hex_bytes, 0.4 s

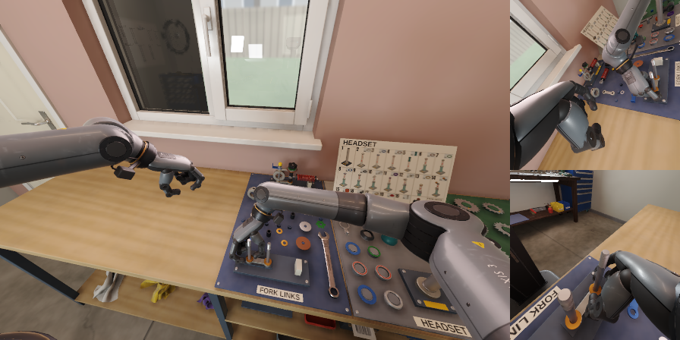R -18 540 273, 15 89 -44, -99 11 -13, 13, tips 17 25 108, 26 66 109, 6 44 68, -13 42 60. L -200 335 367, 1 100 0, -79 1 -62, 13, tips 17 -25 108, 26 -67 109, 6 -44 75, -13 -40 67. Base. Camera 568, 0 58 81, 100 0 0

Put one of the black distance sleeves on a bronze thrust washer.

8DC7CC646800800800DEB8008107FF80080080080080F82D8037F083E800800800800800800DC5800800800800800800800800800800800800800800800
